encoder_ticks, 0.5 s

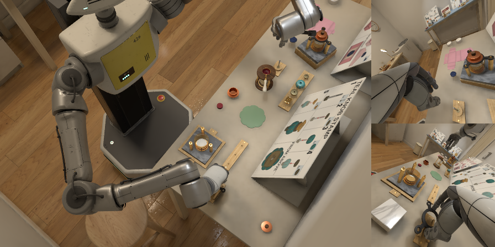R joints 64 49 -53 101 103 -70 -39, 624 -103 59, 0 0 -100, -11 99 0, 32, tips 13 15 134, 17 80 136, 7 48 69, -11 45 61. L joints 115 86 -123 102 -81 105 -21, 453 472 161, 0 0 -100, 68 -74 0, 18, tips 16 -33 135, 25 -68 135, 7 -68 135, -11 -43 72. Torso joints 607. Base. Camera 888 -371 1301, -36 26 -89, 71 70 -8
2781,2611,1445,3192,3216,1248,1607,32,13,15,134,17,80,136,7,48,69,-11,45,61,3355,3030,652,3209,1126,3248,1807,18,16,-33,135,25,-68,135,7,-68,135,-11,-43,72,607,0,0,2048

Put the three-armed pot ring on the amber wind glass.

2817,2638,1439,3399,3182,1288,1821,17,14,26,133,18,69,134,7,48,68,-11,46,60,3355,3030,653,3208,1126,3248,1806,18,16,-33,135,25,-68,135,7,-68,135,-11,-43,71,606,0,0,2048
